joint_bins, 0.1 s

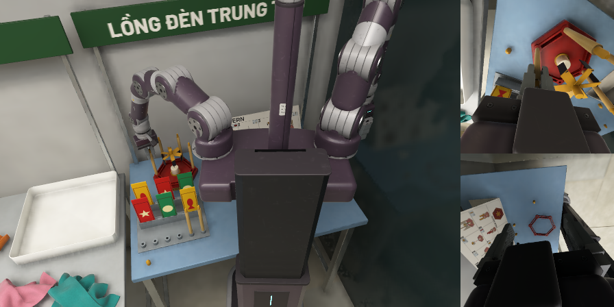R joints 32 16 12 141 1 11 35, 260 -310 384, 0 0 -100, -93 -38 0, 94. L joints 48 69 28 54 0 29 -18, 369 529 146, -1 -1 -100, 50 -86 0, 13. Torso joints 965. Base. Camera -665 77 1140, 72 6 -69, 4 -100 -5

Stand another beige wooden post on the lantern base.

128 128 128 128 128 128 128 255 128 129 128 127 128 128 128 0 128 128 128 128
